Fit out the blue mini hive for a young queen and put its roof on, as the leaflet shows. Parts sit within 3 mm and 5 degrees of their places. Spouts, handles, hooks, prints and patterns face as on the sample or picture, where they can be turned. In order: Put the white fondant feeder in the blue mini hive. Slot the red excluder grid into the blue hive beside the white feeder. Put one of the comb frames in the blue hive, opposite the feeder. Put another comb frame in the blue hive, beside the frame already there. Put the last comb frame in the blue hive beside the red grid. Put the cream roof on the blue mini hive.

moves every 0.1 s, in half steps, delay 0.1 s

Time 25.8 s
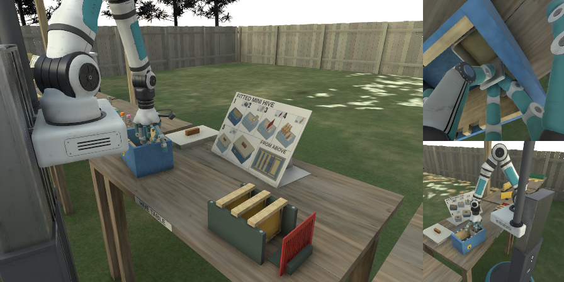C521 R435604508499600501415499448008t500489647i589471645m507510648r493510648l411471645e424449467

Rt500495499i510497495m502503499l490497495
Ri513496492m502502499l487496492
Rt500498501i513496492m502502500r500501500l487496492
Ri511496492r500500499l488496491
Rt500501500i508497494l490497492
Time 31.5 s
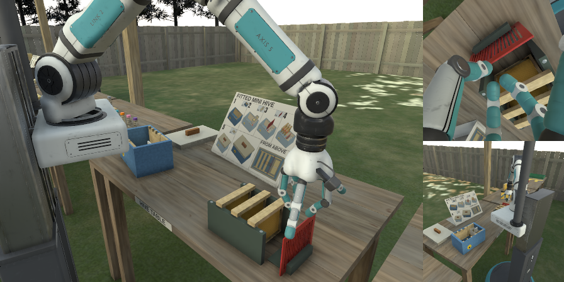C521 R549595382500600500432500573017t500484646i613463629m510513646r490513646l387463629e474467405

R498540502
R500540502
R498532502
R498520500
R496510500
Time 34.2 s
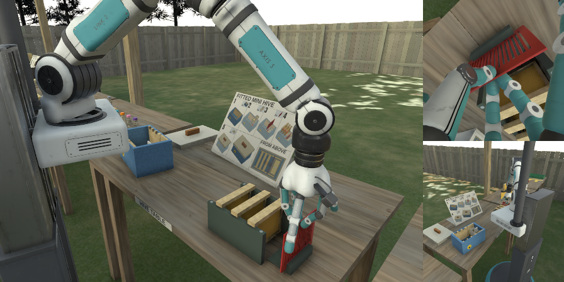C521 R549600383500600500432500573002t500492647i600468640m506507648r494507648l403468641e475468404

R496424502i498501501l502501501
R496424500l502501501
R498422502i499500501
R495422506i498501501
R482426516i498500501
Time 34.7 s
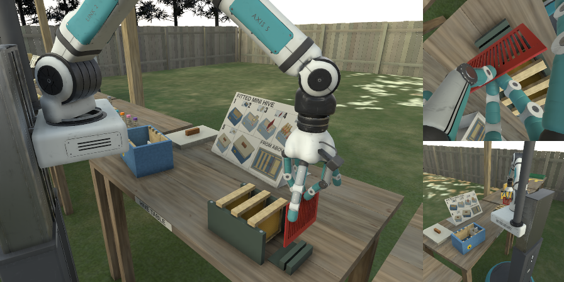C521 R549580383500600500432500573002t500492646i597468641m506507648r494507648l406469643e467459407

R469432531i500500499
R455446550i499500500
R442462565i498501501
R433480574500502500500
R429492578
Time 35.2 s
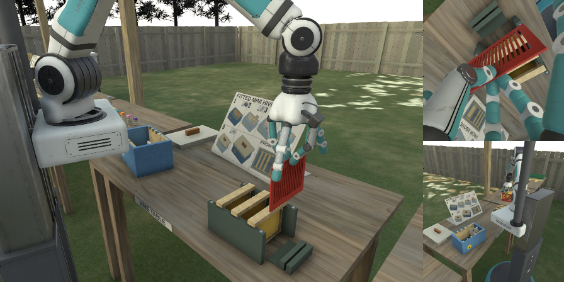C521 R538566395500600500432501574002t500492646i594469643m506507648r494507648l406469643e452448415

R427498580502504502500
R427500580502504502500
R429500580502504500500
R427498580502504500500
R427498580500504500500
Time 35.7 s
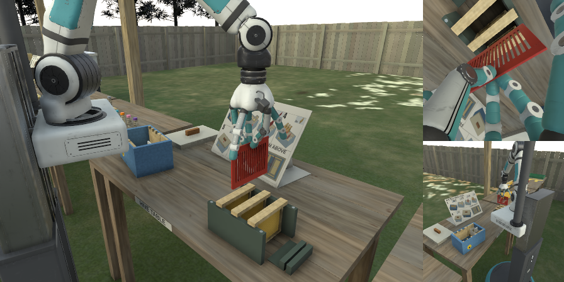C521 R519566417500600500435500576002t500492646i593470643m506507648r494507648l406469643e436441423

R427500580500504500500
R429500580502504502500
R429500578502504502500
R429500578
R429498580502504500500
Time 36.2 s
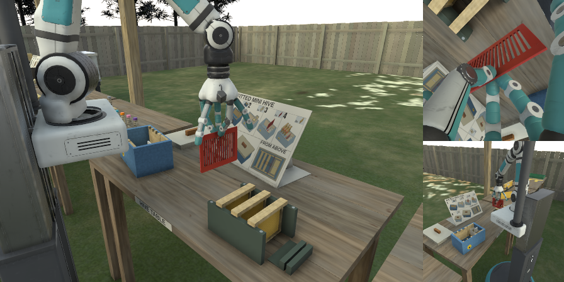C521 R499566439500600499438501578002t500492646i593470643m506507648r494507648l406469643e421437426

R429498580502504500500
R431500580502504500500
R431500578502504502500
R431498578502504502500
R429500580
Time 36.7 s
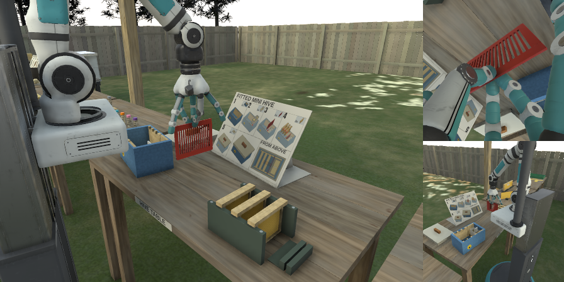C521 R479566461500600499441501581002t500492646i593470643m506507648r494507648l406469643e411437424

R431500580502504500500
R431500580
R431498580502504502500
R431498580502504502500
R431500580502504502500
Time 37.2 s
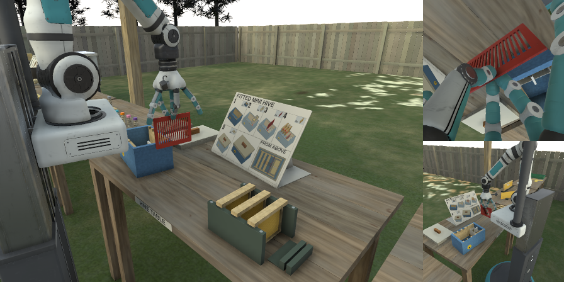C521 R460567483501600499444501583002t500492646i593470643m506507648r494507648l406469643e411437425

R430500582502504502500
R430500582502504502500
R431500580
R433502576502502502500
R439508573
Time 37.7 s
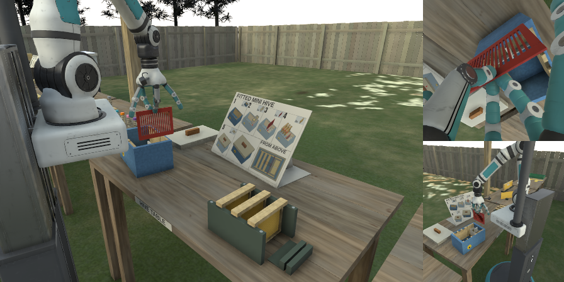C521 R441567505501600499446501584002t500492646i593470643m506507648r494507648l406469643e414437434

R446512565502502500500
R459512551
R473510532
R489506513502500502500
hold
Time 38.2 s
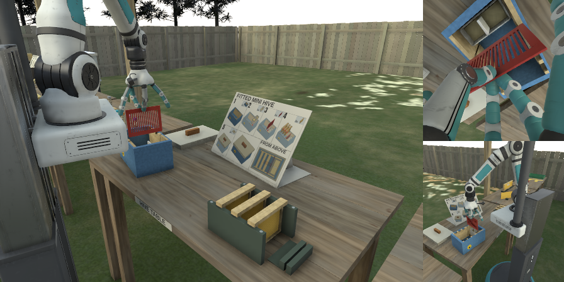C521 R429570518501600499447501585002t500492646i593470643m506507648r494507648l406469643e414439444

R500498498
hold
hold
hold
R502498496
hold
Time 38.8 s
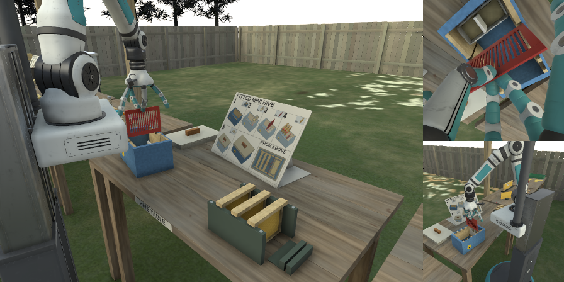C521 R429570518500600500447500585002t500492646i593470643m506507648r494507648l406469643e414439444

R502498496
hold
hold
R500500498
R500504498502502500500
R500508496506502501500
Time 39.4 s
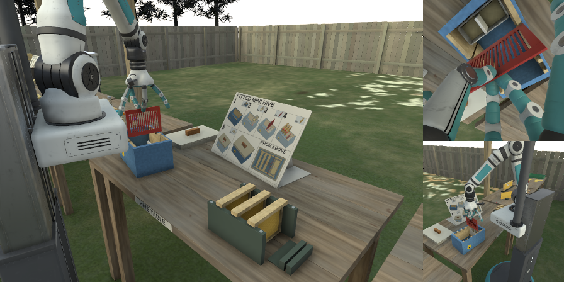C521 R429571518500600500447500585002t500492646i593470643m506507648r494507648l406469643e415439444

R501508494506502503500
R498508496504500502500
R498508498502500500500
R500508498
R500508498
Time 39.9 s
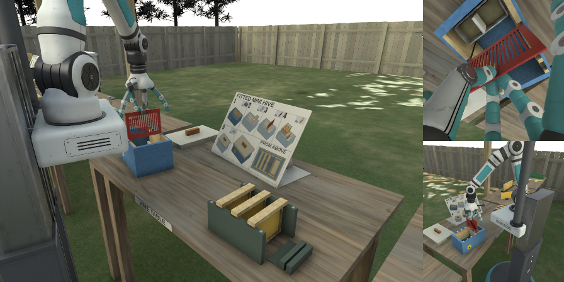C521 R429573518499600504448496586002t500492646i593470643m506507648r494507648l406469643e415439445

R500508498
R500508496
R500508496
R500508498
hold
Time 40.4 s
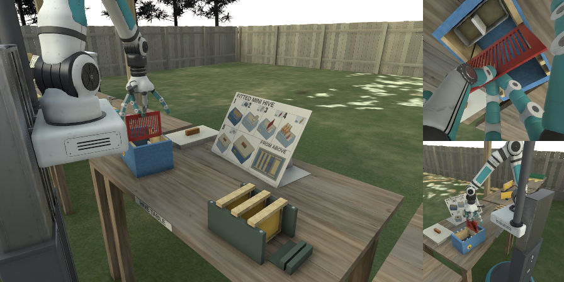C521 R429576518499600504448497586002t500492646i593470643m506507648r494507648l406469643e415440447

hold
hold
R500512496
R500530496
R500548498
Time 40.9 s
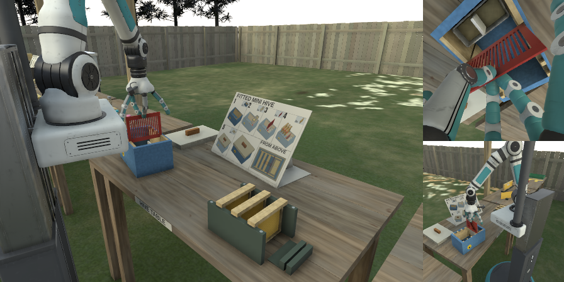C521 R429579518499600504448496586002t500492646i593470643m506507648r494507648l406469643e416441450

R500560498
R500568498
R500568498
R500558496
R500544496
